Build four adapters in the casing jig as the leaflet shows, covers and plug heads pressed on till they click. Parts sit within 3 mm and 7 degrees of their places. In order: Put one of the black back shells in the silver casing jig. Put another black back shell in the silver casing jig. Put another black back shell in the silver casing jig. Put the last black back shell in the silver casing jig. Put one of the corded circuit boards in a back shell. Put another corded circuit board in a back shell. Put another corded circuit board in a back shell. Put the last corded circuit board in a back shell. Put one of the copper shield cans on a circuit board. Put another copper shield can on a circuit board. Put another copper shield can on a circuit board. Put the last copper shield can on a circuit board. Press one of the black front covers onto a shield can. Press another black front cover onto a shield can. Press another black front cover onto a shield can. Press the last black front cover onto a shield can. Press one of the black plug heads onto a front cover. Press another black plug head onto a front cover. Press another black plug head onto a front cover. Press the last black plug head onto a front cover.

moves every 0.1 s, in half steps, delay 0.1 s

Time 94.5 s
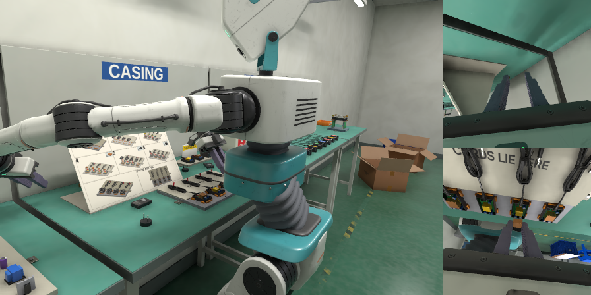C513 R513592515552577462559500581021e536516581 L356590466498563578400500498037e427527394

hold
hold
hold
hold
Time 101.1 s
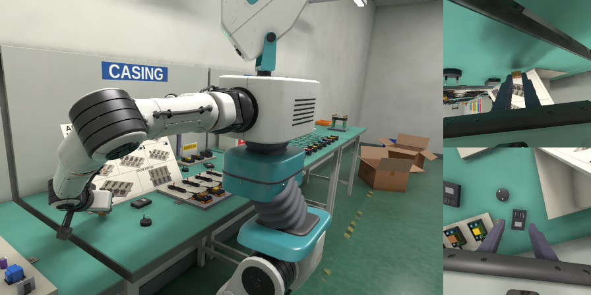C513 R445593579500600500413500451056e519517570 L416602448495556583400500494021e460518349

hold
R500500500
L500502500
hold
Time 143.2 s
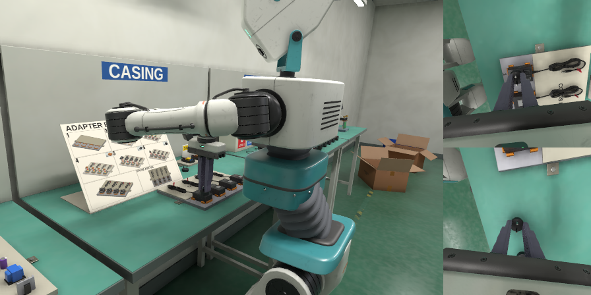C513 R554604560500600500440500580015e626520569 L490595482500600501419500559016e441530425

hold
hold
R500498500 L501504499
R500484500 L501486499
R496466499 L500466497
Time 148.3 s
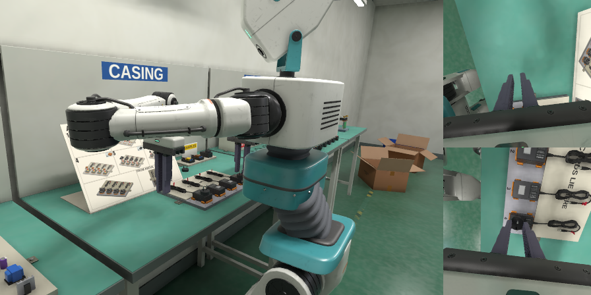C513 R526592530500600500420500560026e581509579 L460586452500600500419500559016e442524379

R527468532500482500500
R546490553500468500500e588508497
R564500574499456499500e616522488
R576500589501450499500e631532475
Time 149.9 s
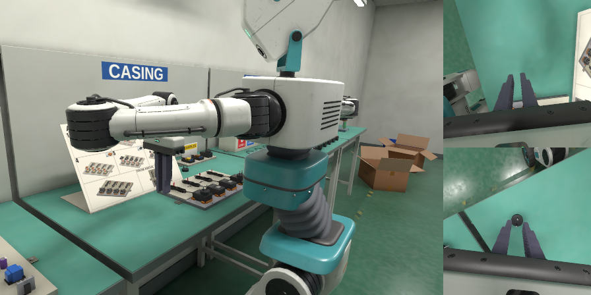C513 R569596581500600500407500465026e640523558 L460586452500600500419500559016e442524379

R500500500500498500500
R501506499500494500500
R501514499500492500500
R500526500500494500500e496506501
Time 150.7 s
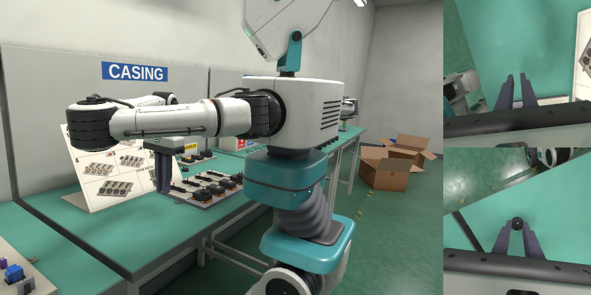C513 R569603581500600500408500460026e640524558 L460586452500600500419500559016e442524379

R500504500
hold
hold
R500500500500500500474
hold
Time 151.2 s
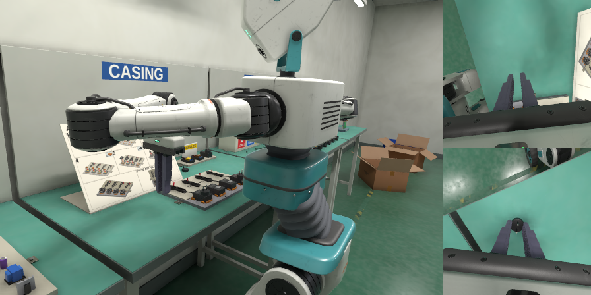C513 R569604581500600500408500460026e640523559 L460586452500600500419500559016e442524379

hold
hold
hold
hold
R500490500
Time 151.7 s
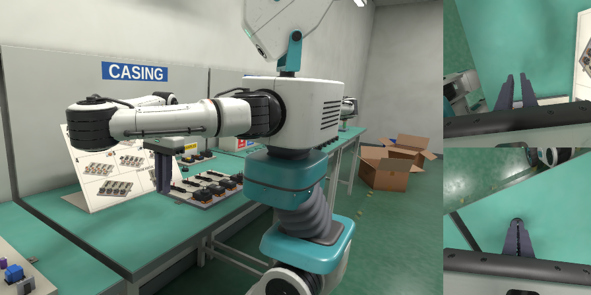C513 R569604581500600500408500460003e640523559 L460586452500600500419500559016e442524379

R500472500
R491446492500504500500
R479416476500512500500
R463406455499522499500
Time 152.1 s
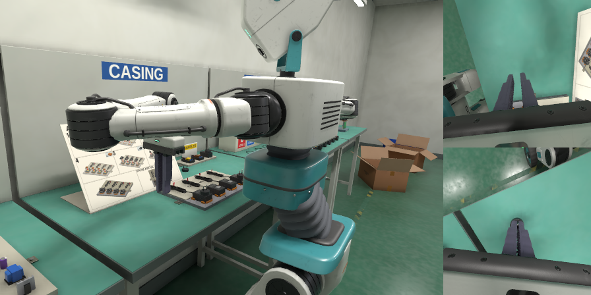C513 R568598580500600500408500461003e640523558 L460586452500600500419500559016e442524379

R444418431499530499500
R430444414499536499500
R423474407499540499500
R420494404499542501500
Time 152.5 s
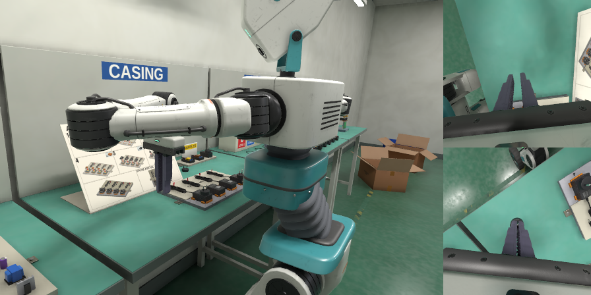C513 R557581567500600501402501482003e632520565 L460586452500600500419500559016e442524379

R419500400499544501500e391454550
R419500400499544501500e377448545
R419500403499542501500e364450532
R419504400497542503500e356458518
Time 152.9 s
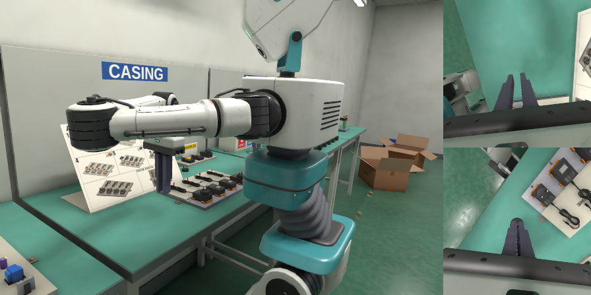C513 R540580546501600501401501514003e608510576 L460586452500600500419500559016e442524379

R419506400497542503500e352464503
R422514406497542503500e356474487
R426530413497540503500
R440538430497532503500
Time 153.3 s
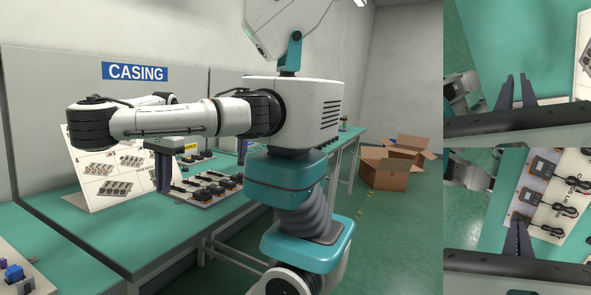C513 R523581525501600501410500543003e575502577 L460586452500600500419500559016e442524379

R460534452499520501500
R477524475499512501500
hold
hold
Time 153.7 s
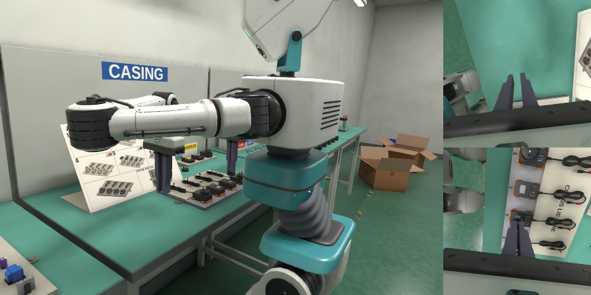C513 R514588514500600500419500558003e558503573 L460586452500600500419500559016e442524379

R500500500
hold
R500510497
R500526497
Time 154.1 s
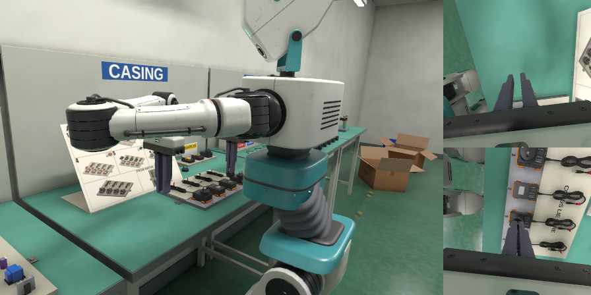C513 R514588514500600500419500559003e558504573 L460586452500600500419500559016e442524379

R500530497
R500522500
R500514500
R500510500
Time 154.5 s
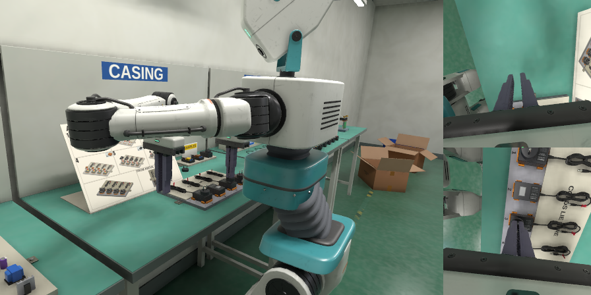C513 R514593514500600500419500559003e556507573 L460586452500600500419500559016e442524379

R500512500
R500514500
R500520500
R500526500
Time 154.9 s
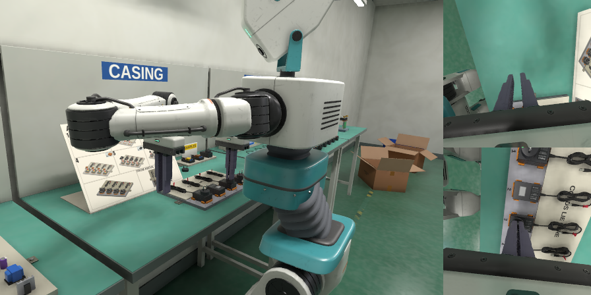C513 R514595514500600500419500559003e556507573 L460585452500600500419500559016e442524379

R500530500
R500534500
hold
R500534500
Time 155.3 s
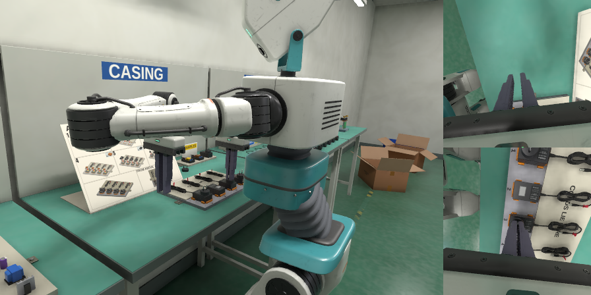C513 R514595514500600501419499559003e556508573 L460586451500600500419500559016e442524379

R500526500
R500514500e499498499 L497500503
R500508500e500496500
R500506500
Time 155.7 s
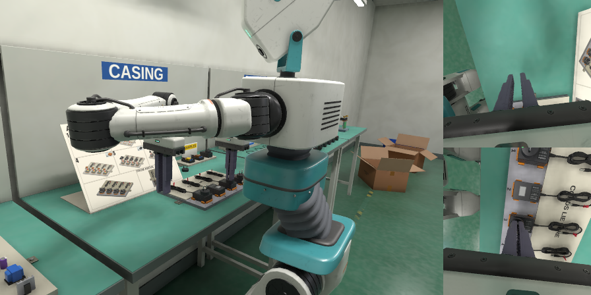C513 R514595514500600500419500559003e556507572 L460586452500600500419500559016e442524379

hold
hold
R500506500500500500523
hold
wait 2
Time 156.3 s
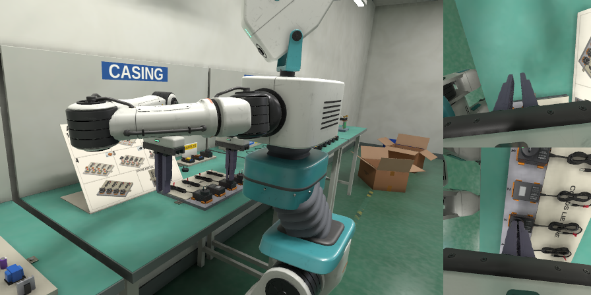C513 R514595514500600500419500559010e555507572 L460586452500600500419500559016e442524379

R500504500
R501490501
R501470501
R497452503500496500500
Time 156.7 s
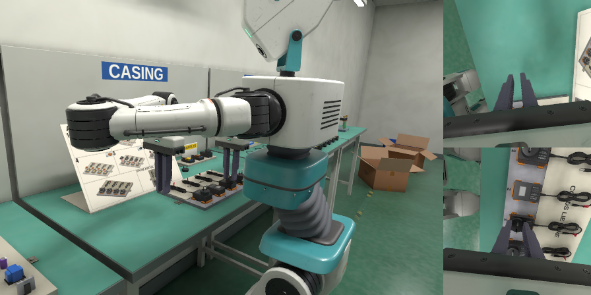C513 R514594514500600500419500559026e556506573 L460586452500600500419500559016e442524379

R490450510500490500500
R475468528500476500500
R458488548500460500500
R440500567499444499500
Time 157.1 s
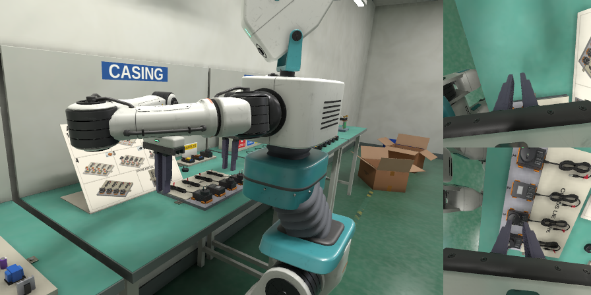C513 R511585517500600500414500551026e559503573 L460586452500600500419500559016e442524379

R426502581500432500500
R420500590500428500500e489510497
R419500591501426501500e483508494
R419500594501426501500e473512490
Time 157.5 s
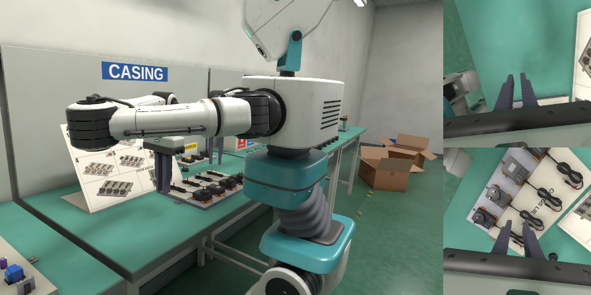C513 R496585533501600499400501506026e559506574 L460586452500600500419500559016e442524379

R419502594501426501500
R419508591501426501500
R420518590501426501500
R424534583501430501500
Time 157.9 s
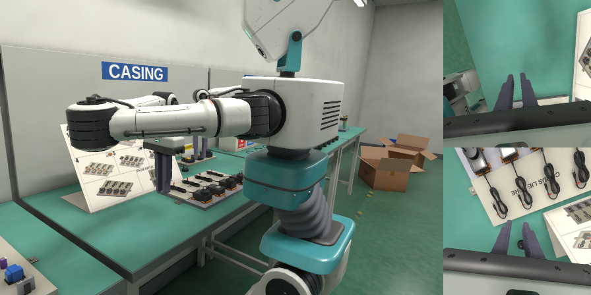C513 R479586553501600499412500453026e551509571 L460586452500600500419500559016e442524379

R431548573503438503500
R451544553503454503500
R471530533503470503500
R485514516503486503500
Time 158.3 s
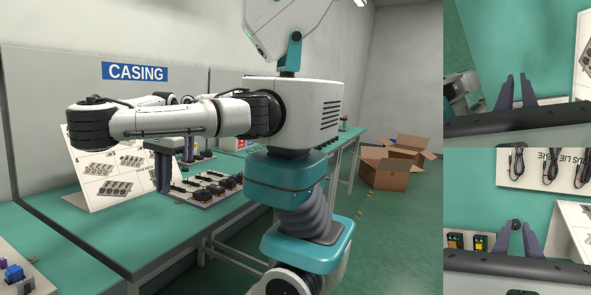C513 R465594569501600499440500420026e539517563 L460586452500600500419500559016e442524379

hold
hold
R500502500
hold
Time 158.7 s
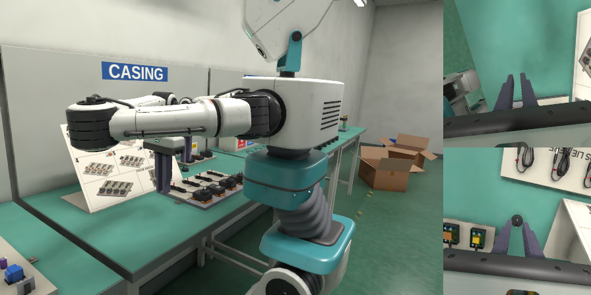C513 R463596571500600500446500416026e537519562 L460586452500600500419500559016e442524379

hold
R500512500
R499524501500498500500
R499530501
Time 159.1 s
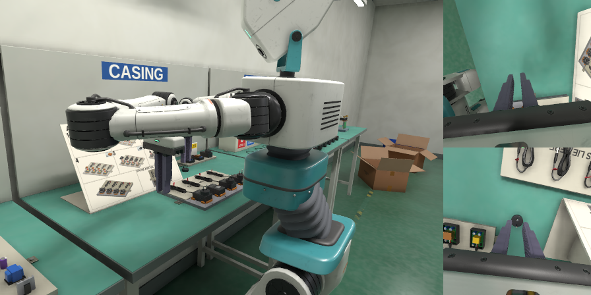C513 R463597571500600500445500416026e537519562 L460586452500600500419500559016e442524379

R500528500
R500526500
R500522500
R500512500
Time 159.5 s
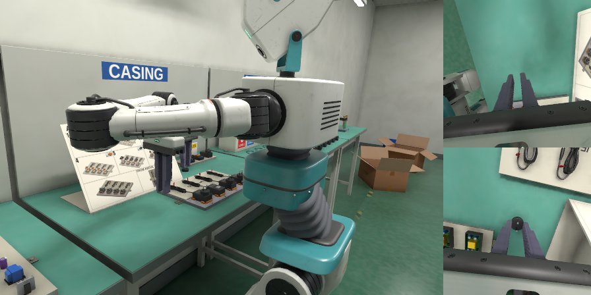C513 R463603571500600500446500416026e536522561 L460586452500600500419500559016e442524379

hold
hold
R500500500500500500474
hold
hold
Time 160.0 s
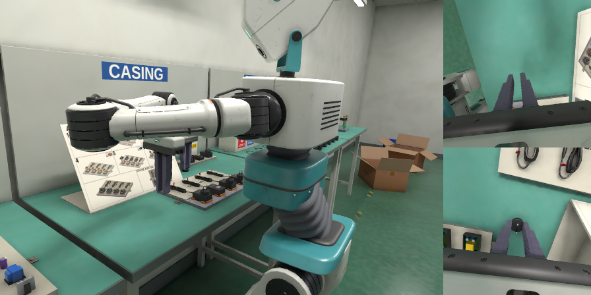C513 R463604571500600500446500416026e536523561 L460586452500600500419500559016e442524379

hold
hold
hold
R500490500 L500492500
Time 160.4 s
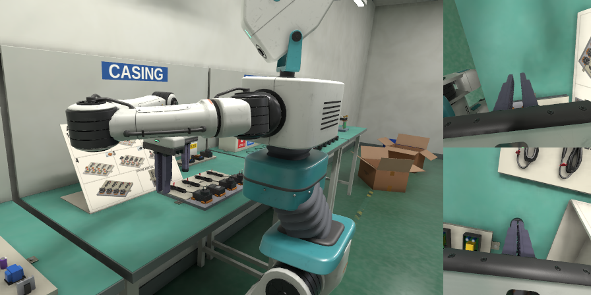C513 R463604571500600500446500416003e536523561 L460586452500600500419500559016e442524379

R500474500 L499478501
R506450491500508500500 L499454501
R513430476500518500500 L500430500
R525430452500532500500 L500428500
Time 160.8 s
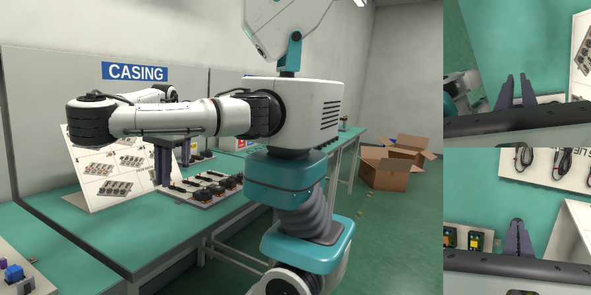C513 R464597570500600500443500418003e538520562 L460578452500600500419500559016e442522379

R539454426499546499500e534456522 L500446500e500470508
R550480409499558499500e536466521 L500470500
R554494399499566499500 L500488500
R557500394499568499500
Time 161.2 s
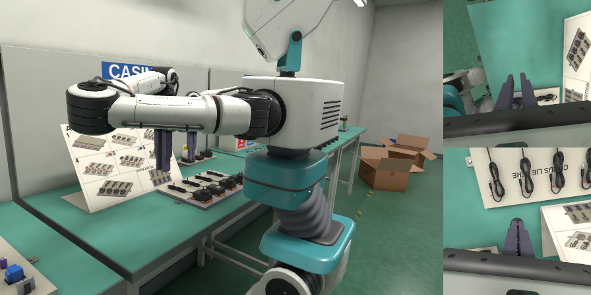C513 R473588553500600501417500444003e545511567 L460568452500600500419500559016e441516380

R557502391497568500500 L500500500
R557500391497568500500
R557500391499568499500
R556502392499566499500
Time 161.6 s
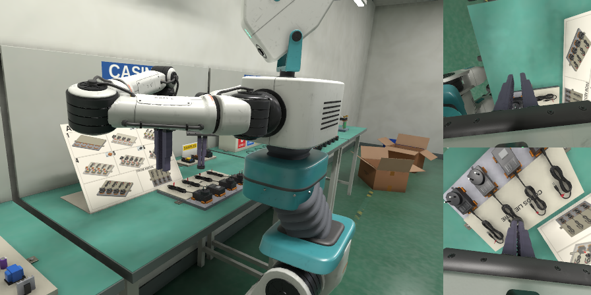C513 R485588530499600501400500492003e548508569 L460568452500600500419500559016e441516381

R556502392497566500500e476484482
R554500396497566500500e472480478
R549500405499562499500e466486475
R539502426499550499500e470490476
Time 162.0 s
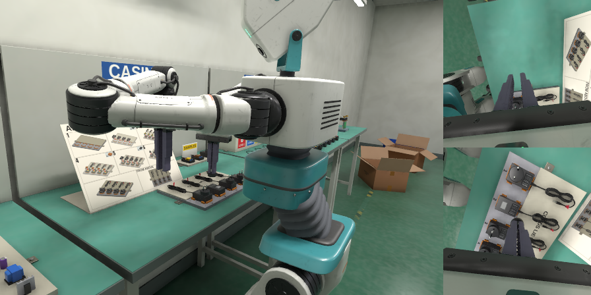C513 R497588507499600501408499539003e544504565 L460568452500600500419500559016e441516381

R525502452497534500500
R513500473497520500500
R504498490
hold
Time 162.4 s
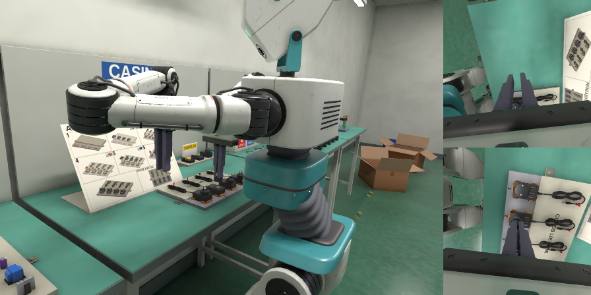C513 R502588498500600500419500559003e539502561 L460568452500600500419500559016e441516381

hold
R500518500
R499532499
R500528497
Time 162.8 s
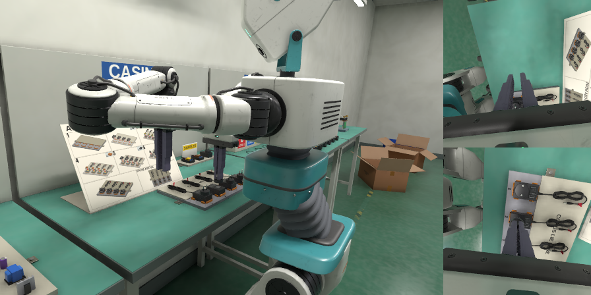C513 R502590498500600500419500559003e538503561 L460568452500600500419500559016e441516381

R500518500
R500512500
R500512500
R500514500
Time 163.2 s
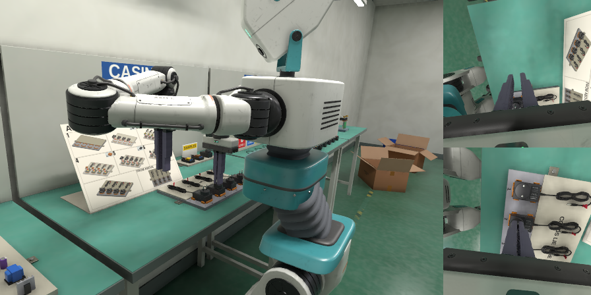C513 R502594498500600500419500559003e537506561 L460568452500600500419500559016e441516381

R500514500
R500522500
R500528500
R500532500
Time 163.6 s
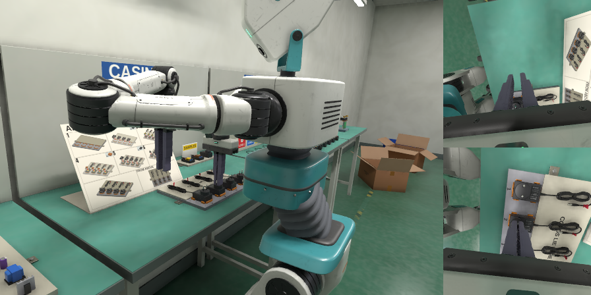C513 R502595498500600500419500559003e537506561 L460568452500600500419500559016e441516381

R500534500
hold
R500532500
R500520500
R500510500
R500506500
